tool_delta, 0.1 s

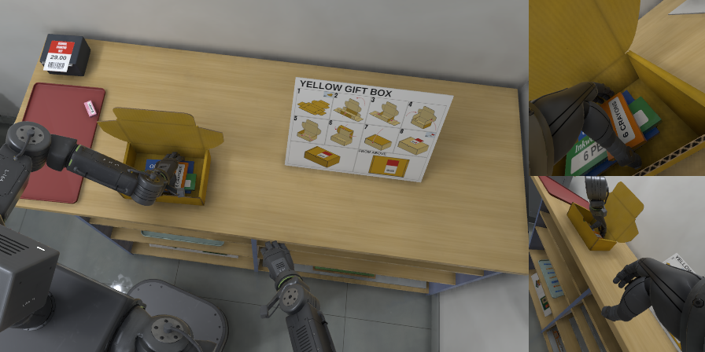R 20 1165 204, -8 98 19, -37 -21 91, 44, tips 12 11 104, 17 67 106, 3 68 106, -11 68 102, -24 69 91. L -253 1273 480, 14 99 1, -9 2 -100, 81, tips 12 20 98, 18 -98 99, 4 -98 100, -11 -98 97, -23 -91 84. Base. Camera 1303, 0 93 35, 100 0 0

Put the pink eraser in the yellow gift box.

R500500500500500500501t500500500i500501500r500500500 L500500500t501501499i500499499m500499499r500499499l500495496 B500500500
